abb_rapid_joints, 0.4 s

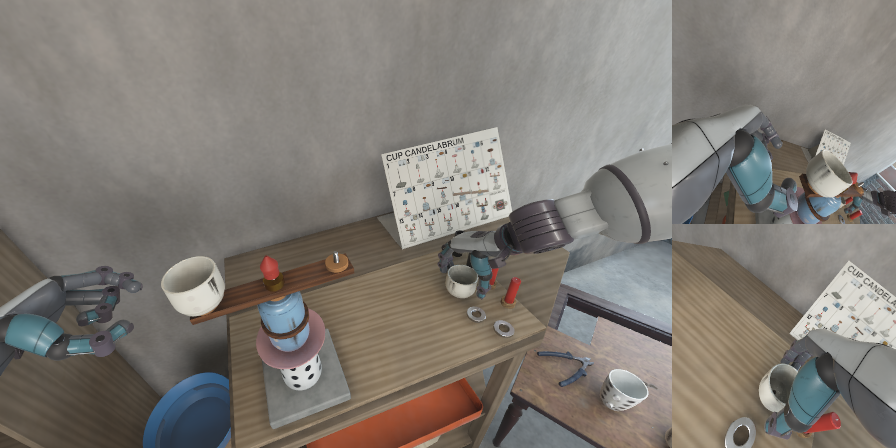R joints 97 68 -112 109 37 -47 76, 658 -381 61, 0 0 -100, 99 -12 0, 88, tips 21 3 153, 34 112 155, 9 112 154. L joints 55 32 -7 76 97 -78 17, 793 251 327, -25 -90 -37, -96 27 -1, 36, tips 23 -19 142, 23 -97 143, 9 -54 93. Torso joints 534. Camera 374 142 652, 69 -41 -59, -57 -82 -10
T_ROB_R: MoveAbsJ [97.0,68.0,-111.9,109.4,36.6,-46.7,75.8], vmax, fine, tool0;
T_ROB_R: g_MoveTo 88.2;
T_ROB_R: Set_thumb [21.3,3.4,153.4];
T_ROB_R: Set_index [34.1,112.0,154.7];
T_ROB_R: Set_middle [9.3,112.0,154.2];
T_ROB_L: MoveAbsJ [54.8,31.6,-7.3,75.8,96.6,-78.0,16.5], vmax, fine, tool0;
T_ROB_L: g_MoveTo 36.1;
T_ROB_L: Set_thumb [22.8,-19.1,141.8];
T_ROB_L: Set_index [23.1,-97.0,143.1];
T_ROB_L: Set_middle [8.6,-54.2,92.6];
Set_torso [533.6];

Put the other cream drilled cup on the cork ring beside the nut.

T_ROB_R: MoveAbsJ [96.7,67.9,-111.8,109.2,36.1,-46.6,76.0], vmax, fine, tool0;
T_ROB_R: g_MoveTo 81.9;
T_ROB_R: Set_thumb [21.3,7.4,153.4];
T_ROB_R: Set_index [34.1,108.0,154.7];
T_ROB_R: Set_middle [9.3,107.5,154.2];
T_ROB_L: g_MoveTo 36.3;
T_ROB_L: Set_thumb [22.7,-19.0,141.7];
T_ROB_L: Set_index [23.1,-96.9,143.1];
T_ROB_L: Set_middle [8.6,-54.2,92.7];
